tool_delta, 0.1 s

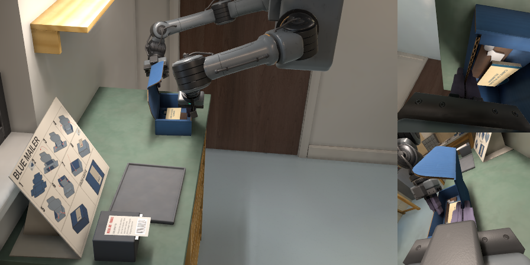R -141 871 1820, 7 33 -94, -97 23 1, 6. L 2 949 1729, 3 87 50, -100 0 5, 7. Base. Camera 993, 2 51 86, 100 -3 0

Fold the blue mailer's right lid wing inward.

R500500500499500500495 L501500483499500499523 B500500500
